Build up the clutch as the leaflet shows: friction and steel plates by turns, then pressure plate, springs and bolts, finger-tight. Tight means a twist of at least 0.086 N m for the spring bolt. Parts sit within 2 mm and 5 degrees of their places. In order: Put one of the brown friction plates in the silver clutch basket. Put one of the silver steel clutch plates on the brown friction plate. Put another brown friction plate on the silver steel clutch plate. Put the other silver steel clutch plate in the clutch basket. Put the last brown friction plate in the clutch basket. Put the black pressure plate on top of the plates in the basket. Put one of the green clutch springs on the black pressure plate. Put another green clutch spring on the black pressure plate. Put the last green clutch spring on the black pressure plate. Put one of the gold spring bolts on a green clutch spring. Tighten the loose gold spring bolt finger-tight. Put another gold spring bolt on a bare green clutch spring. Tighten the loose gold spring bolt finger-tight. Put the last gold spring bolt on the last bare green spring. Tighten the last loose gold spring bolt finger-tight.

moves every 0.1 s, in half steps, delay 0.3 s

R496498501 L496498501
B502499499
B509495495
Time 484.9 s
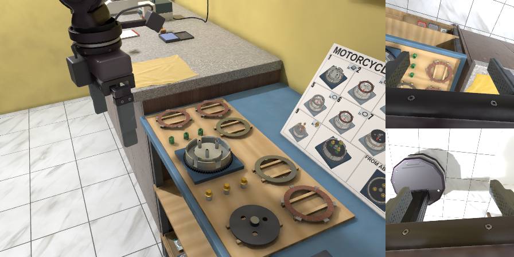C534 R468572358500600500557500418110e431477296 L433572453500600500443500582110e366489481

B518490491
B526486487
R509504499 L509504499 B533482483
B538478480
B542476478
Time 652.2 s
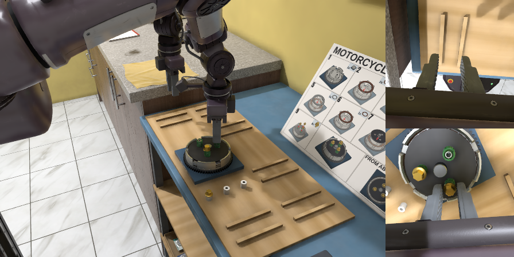C534 R513627425500600500494500600020e502516362 L481619479500600500541500409030e416519501

R499498497500386500500e499502504
R499500497500386500500e498502506
R499498497500388500500e499502504
R499498497500388500500e499502504
R499498497500386500500e499504504
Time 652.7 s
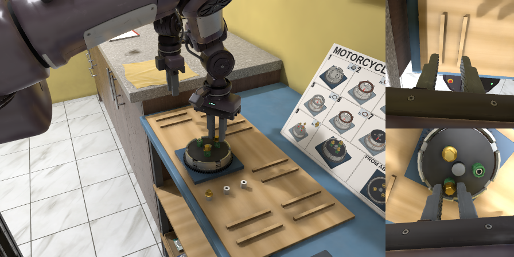C534 R513627425500600500409500541020e502516362 L481619479500600500541500409030e416519501

R499498497500386500500e501508503
R499498497500386500500
R499500497500394500500e491490514
R499498497500436500500
R497498497500480500500
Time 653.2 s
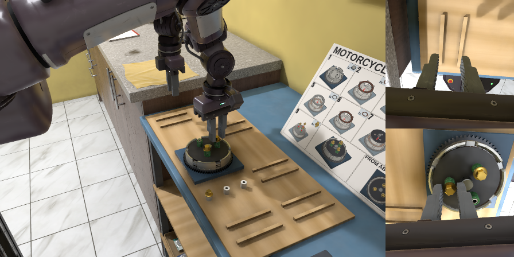C534 R513627425500600500421500438020e502516362 L481619479500600500541500409030e416519501

hold
R499500496500500500500
hold
R499498497500500500480
hold
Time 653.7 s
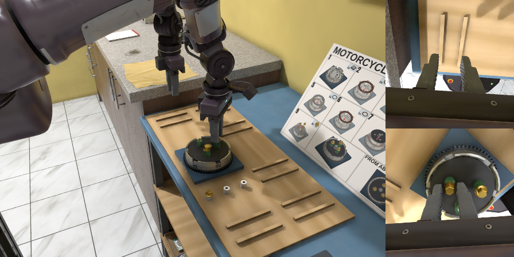C534 R513627426500600500461500408020e501514363 L481619479500600500541500409030e416519501

hold
hold
hold
hold
R499498497500508500500
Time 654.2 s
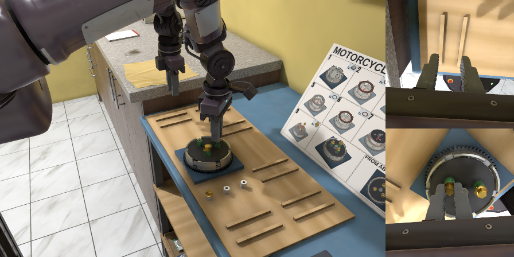C534 R513627425500600500462500408011e501514363 L481619479500600500541500409030e417519501

R499498497502548501500
R499498497502592501500
R499498497500610500500
R499498497500612500500
R499498497500614500500
R499498497502614501500
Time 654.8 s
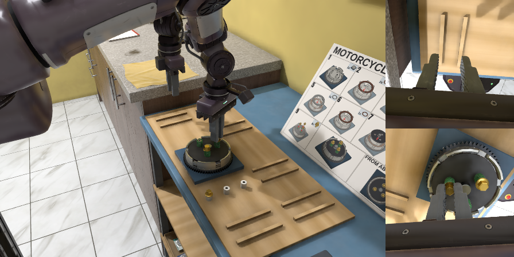C534 R513627425500600500431500428011e503517361 L481619480500600499541500409030e416519501

R499498497502612501500
R499498497500612500500
R499498497500614500500e503524499
R499498497500614500500e499512504
R499498497500612500500e499510504
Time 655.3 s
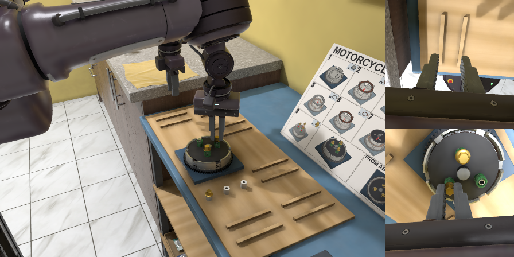C534 R513627425500600500404500527011e506527357 L481619479500600500541500409030e416519501

R499498497500614500500e499508504
R499498497500614500500e498502506
R499498497500612500500e501502503
R499498497500614500500e498498506
R498498499500614500500e497498508
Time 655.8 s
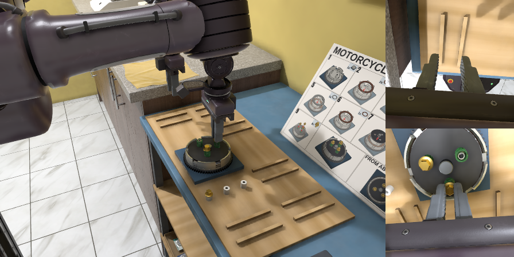C534 R513627425500600500480500598011e507531356 L481619479500600500541500409030e416519501

R498498499500614500500e501502503
R498498499500614500500e501502503
R498498499500614500500e501506503
R498498499500612500500e501502503
R498498499502612501500e499496502
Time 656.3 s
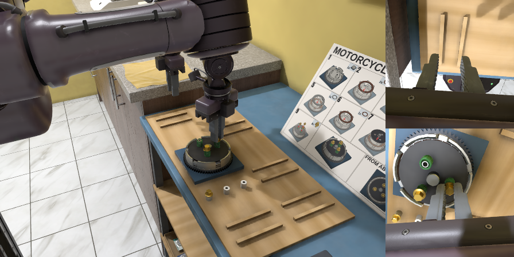C534 R513627425500600500578500563011e506530357 L481619479500600500541500409030e416519501

R498498499502614501500e499500502
R500498500500614500500e501504503
R500498500500606500500e501508503
R500498500501566498500
hold
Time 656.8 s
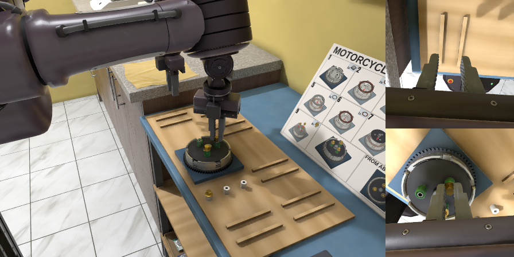C534 R513627425500600500592500460011e507530356 L481619479500600499541500409030e417519501

hold
R501498498502500501500
hold
hold
R500498500500498500510
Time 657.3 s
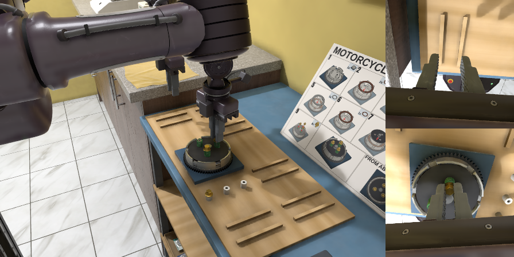C534 R513627425500600500561500420011e507532356 L481619479500600500541500409030e416519501

R500498500501498498509
hold
R500498500502500501500
hold
hold
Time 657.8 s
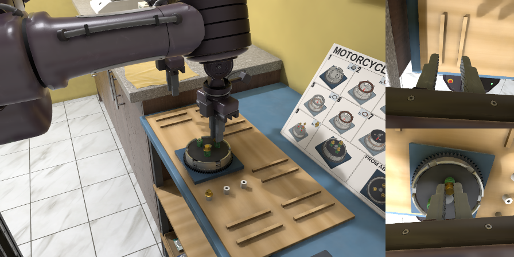C534 R513627425500600500561500420011e507532356 L481619479500600500541500409030e416519501

R498500495500490500500
R498498495501450498500
R497498497501408498500e493472514
R499498497500392500500
R499498497500388500500
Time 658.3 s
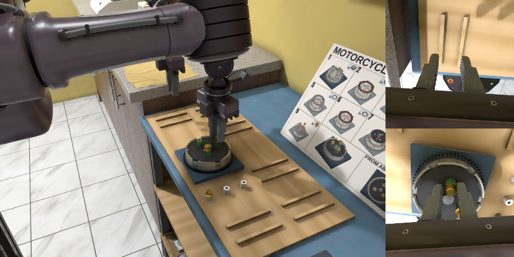C534 R513627426500600500561500421020e507532356 L481619480500600499541500409030e416519501

R499498496500386500500
R499498496500386500500e489470517
R499498497500386500500
R497500497501386498500e484468522
R498500495501388498500e488480515
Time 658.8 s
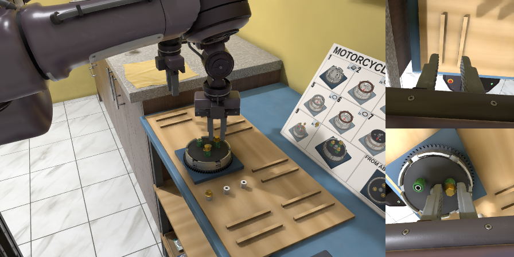C534 R513627426500600500600500510020e505524358 L481619480500600500541500409030e416519501

R499496497500388500500e495496507
R499498496500386500500e498500506
R499500496500386500500e498502506
R499498497501386498500e499502504
R498498499501388498500e499504504
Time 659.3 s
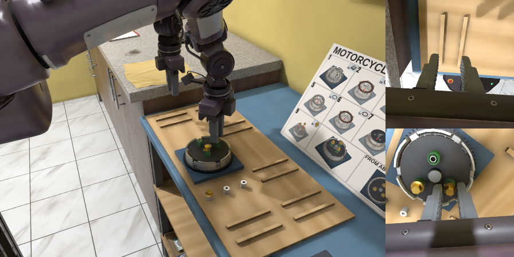C534 R513627426500600500537500593020e502517362 L481619480500600500541500409030e416519501

R499498497500388500500e501508504
R499498497500386500500e501506503
R501500496500386500500e499502504
R499500496500388500500e498504506
R499498497500388500500e499504502
